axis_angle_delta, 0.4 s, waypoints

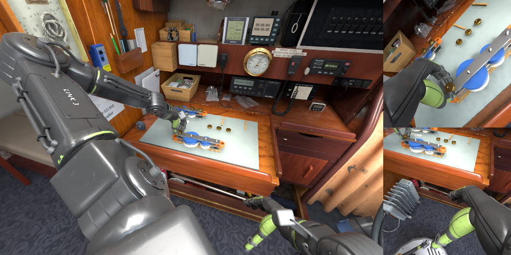R 281 141 64, -42 30 -86, 73 67 -12, 96, tips 15 -12 123, 21 106 124, 4 106 125, -13 107 122, -28 104 102. L 293 579 69, 2 1 -100, -89 -46 -2, 17, tips 16 -31 124, 23 -63 125, 5 -61 124, -11 -43 56, -22 -42 51. Base. Head 59 38. Camera 63 77 527, 40 67 -62, 86 -51 0

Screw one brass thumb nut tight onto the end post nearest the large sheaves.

right position: 0.0 0.0 0.0; rotation: 0.02 0.14 -0.99 0.5
left position: 0.0 0.0 0.0; rotation: 0.70 -0.56 0.43 0.1; gripper: 3.7; thumb: -0.2 1.1 0.0; index: 0.0 -1.0 0.1; middle: 0.0 -1.1 0.0; ring: 0.0 0.2 0.4; little: 0.1 0.1 0.3
base: 0.0 0.0 0.0
